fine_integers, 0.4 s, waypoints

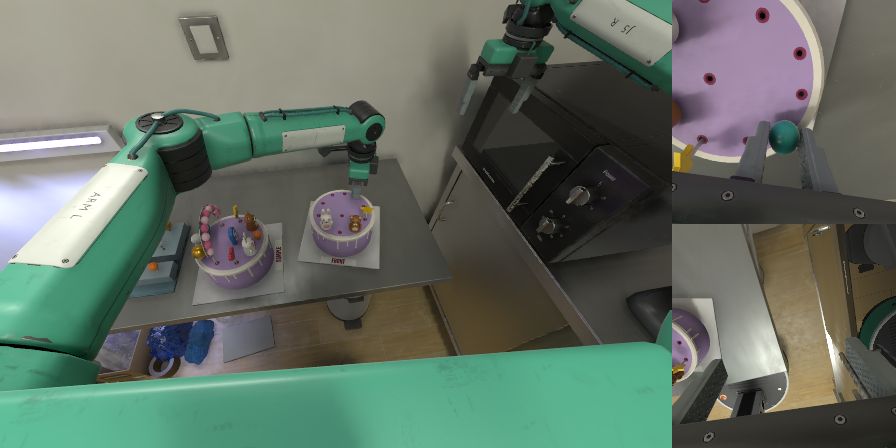R 653 -380 348, 0 1 -100, 0 -100 -1, 110. L 639 -101 123, 0 1 -100, 98 -18 0, 27. Base. Camera 131 -8 636, 61 -4 -79, -7 -100 0
65276,-38014,34833,-31336,-2,46,11000,63905,-10134,12342,-24120,-20033,-166,2658,0,0,0

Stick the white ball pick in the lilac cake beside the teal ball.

65299,-38002,34823,-31334,-1,50,11000,63948,-10147,12568,-24130,-20042,-173,4249,1,-7,-2
